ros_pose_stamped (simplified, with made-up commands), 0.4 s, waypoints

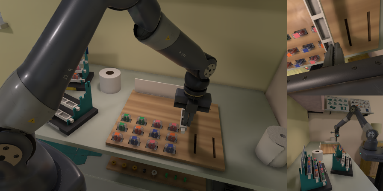R 493 -258 849, 1 0 -100, 30 -95 0, 2. Base. Camera -40 -365 1320, 72 39 -58, 50 -86 5
pose: {position: {x: 0.4930, y: -0.2579, z: 0.8493}, orientation: {x: 0.988, y: 0.152, z: 0.003, w: 0.002}}
gripper: {position: 0.0023}
base: {forward: 0.0000, left: 0.0000, turn_left: 0.000}

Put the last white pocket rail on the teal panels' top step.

pose: {position: {x: 0.4698, y: -0.1281, z: 0.8954}, orientation: {x: 0.949, y: 0.315, z: 0.007, w: -0.002}}
gripper: {position: 0.0046}
